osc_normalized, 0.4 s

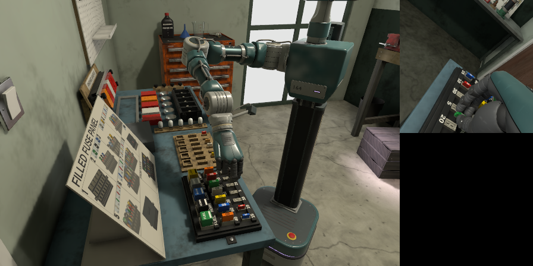R 602 -33 73, 4 5 -100, 65 76 7, 0, tips 15 38 124, 24 54 125, 6 54 125, -10 42 56, -22 42 51. Camera 1115 226 556, -70 -51 -51, -59 81 0

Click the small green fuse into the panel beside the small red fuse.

[0.194, 0.220, -0.065, 0.000, 0.000, 0.000, 1.00, 0.000, 0.000, 0.000, 0.000, 0.000, 0.000, 0.000, 0.000, 0.000, -0.006, 0.005, -0.003, 0.000, 0.000, 0.000]
